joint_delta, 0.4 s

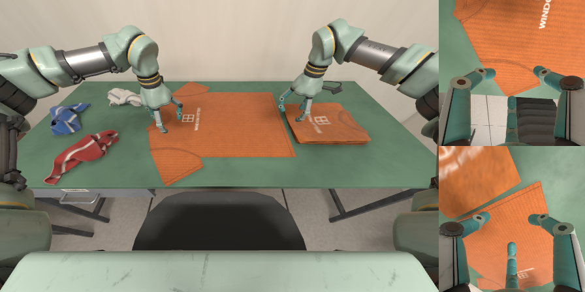R joints 101 43 -97 81 -118 112 56, 565 -297 958, 0 0 -100, -58 82 0, 71, tips 0 -50 147, 35 20 147, -35 20 147. L joints 101 39 -94 100 -118 111 -31, 505 197 957, 0 0 -100, 57 -82 0, 71, tips 0 50 147, 35 -20 147, -35 -20 147. Torso joints 305. Base. Head 0 52. Camera 101 0 1333, 61 0 -79, 0 -100 0

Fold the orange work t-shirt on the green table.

R479503486505511457360481t500510499i491495498m509495498 L464530499452474485595472t500486498i485508496m515508496 B500500500 E499500
